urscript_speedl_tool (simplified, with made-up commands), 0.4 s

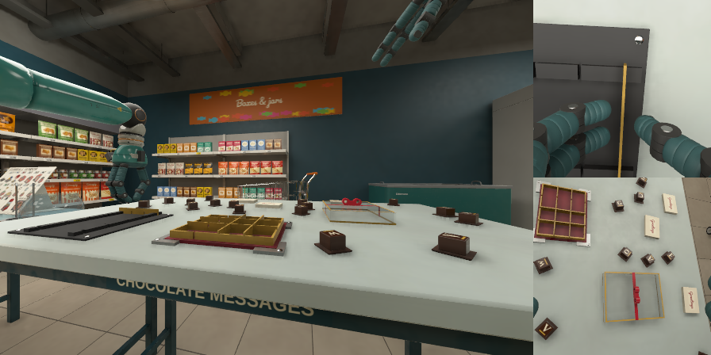R 257 -260 351, -47 79 40, 20 -34 92, 126, tips 0 -75 146, 12 74 147, -12 74 147. L -394 56 516, -1 100 0, 22 0 98, 18, tips 0 18 145, 12 -17 146, -12 -17 147. Base. Head 20 0. Camera 109, 0 0 100, 100 0 0

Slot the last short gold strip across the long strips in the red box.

right: speedl(in_tool([0.000, 0.000, 0.000, 0.00, 0.00, 0.00]), a=5)
right: rq_move(0)
right: set_thumb([0.000, 0.000, 0.000])
right: set_index([0.000, 0.000, 0.000])
right: set_middle([0.000, 0.000, 0.000])
left: speedl(in_tool([-0.060, 0.003, 0.045, 0.00, 0.00, -0.02]), a=5)
left: rq_move(232)
left: set_thumb([0.000, -0.006, 0.000])
left: set_index([0.000, 0.006, 0.000])
left: set_middle([0.000, 0.006, 0.000])
set_base([0.000, 0.000, 0.000])
set_head([0.00, 0.00])
